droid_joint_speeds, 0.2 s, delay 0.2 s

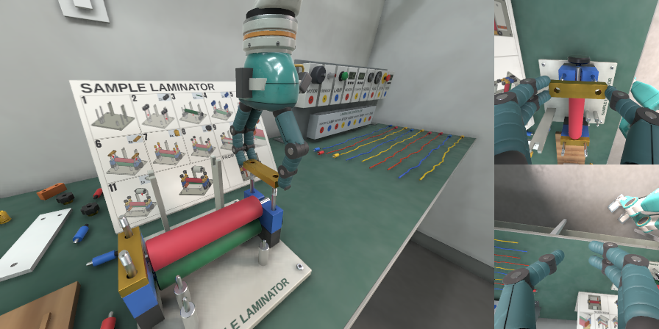R joints 136 96 -123 110 112 -82 -104, 388 -382 275, 0 0 -100, -71 70 0, 34, tips 0 -26 145, 12 25 147, -12 25 147. L joints 92 28 -70 91 -95 92 -65, 437 -25 150, 3 0 -100, -83 -56 -2, 74, tips 0 47 145, 12 -44 146, -12 -44 146. Torso joints 480. Base. Head 0 26. Camera 200 0 267, 90 0 -44, 0 -100 0

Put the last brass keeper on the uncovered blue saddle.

[0.00, 0.00, 0.00, 0.00, 0.00, 0.00, 0.00, 0.73, 0.000, 0.000, 0.000, 0.000, 0.000, 0.000, 0.000, 0.000, 0.000, -0.07, -0.02, -0.06, -0.01, -0.07, -0.07, -0.01, 0.53, 0.000, 0.000, 0.000, 0.000, 0.000, 0.000, 0.000, 0.000, 0.000, 0.000, 0.000, 0.000, 0.00, 0.00, 0.00]
